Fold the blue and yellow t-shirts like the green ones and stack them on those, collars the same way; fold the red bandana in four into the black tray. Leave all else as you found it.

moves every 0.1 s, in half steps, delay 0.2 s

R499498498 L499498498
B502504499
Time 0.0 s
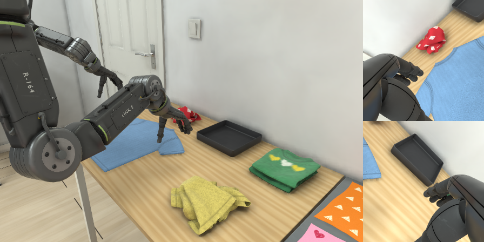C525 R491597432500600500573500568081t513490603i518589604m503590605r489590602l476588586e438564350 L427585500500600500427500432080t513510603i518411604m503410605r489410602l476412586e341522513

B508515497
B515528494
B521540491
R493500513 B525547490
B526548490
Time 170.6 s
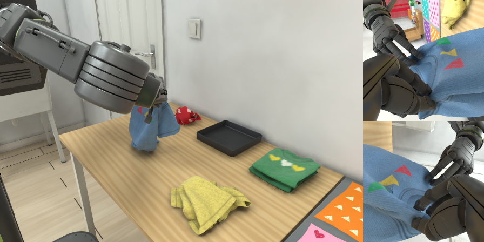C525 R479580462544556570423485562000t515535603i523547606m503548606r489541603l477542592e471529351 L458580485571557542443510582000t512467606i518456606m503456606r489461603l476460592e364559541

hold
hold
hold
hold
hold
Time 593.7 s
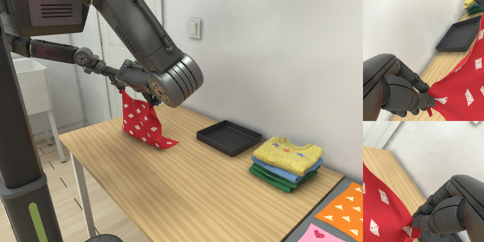C525 R469590481511597522540475588000t513537605i517543606m504538606r490538603l477540592e495541387 L432589521525597502405525481000t514463605i518454606m503463604r489462602l477460592e329531506

R471528473497498499500 L472528471
R470530472496498499500 L472528471504494505500
R472530471496498499500 L472528471505494503500
R473528473 L472528471505492503500
R473528473497496499500 L472530471503492503500
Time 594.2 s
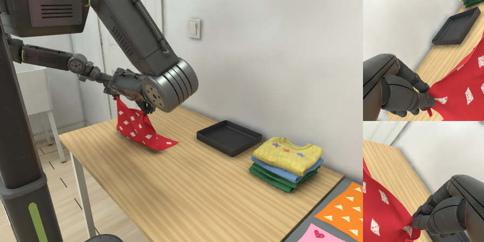C525 R464596476512597521539476589000t513537605i517543606m504538606r490538603l477540592e492542385 L427595516523597505405523478000t514463605i518454606m503464604r489462602l477460592e326533496

R471528473497496499500 L472530471504494505500
R470530472 L472530471504494505500
R473530473497498499500 L472528471503494503500
R473528473497498499500e486506494 L472528471503494503500
R473528475496498499500 L475528472503494503500
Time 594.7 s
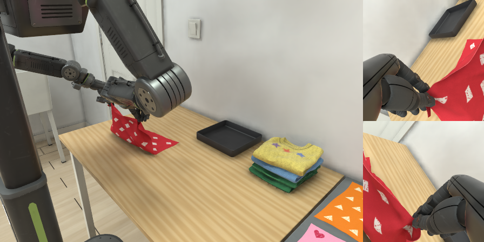C525 R458602471512597519537478590000t513537605i517543606m504538606r490538603l477540592e489544383 L422601511520598509406522474000t514463605i518454607m503464604r489462602l477460592e324535485

R480520481 L481520481
hold
L494504495
hold
hold
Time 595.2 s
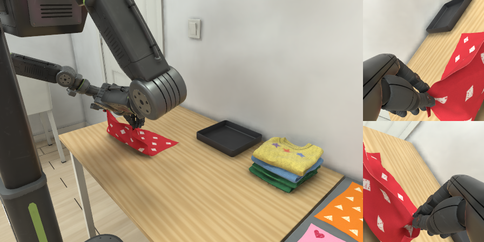C525 R454606467512598517536479591000t513537605i517543606m504538606r490538603l477540592e486545382 L418605507518598511406521472000t514463605i518454607m503464604r489462602l477460592e324535477

hold
hold
hold
R500500500 L501500502
hold
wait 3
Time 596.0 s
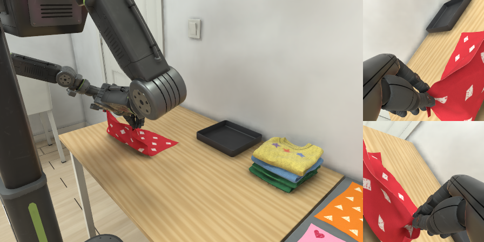C525 R454606467512598517536480591000t513537605i517543606m504538606r490538603l477540592e486546382 L417606507518598511406521472000t514463605i518454607m503464604r489462602l477460592e324535477

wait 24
Ri499483492
hold
hold
hold
hold
hold
hold
hold
hold
hold
hold
hold
hold
hold
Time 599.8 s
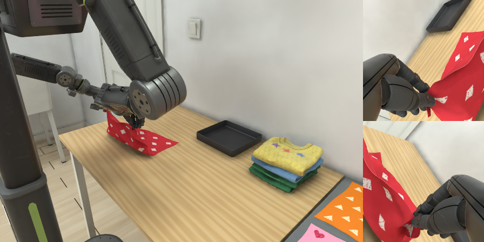C525 R454606467512598517536480591000t514538605i518544606m504539606r490538603l477540592e486546382 L417606507518598511406521472000t514463605i518454607m503464604r489462602l477460592e324535477

hold
hold
hold
hold
hold
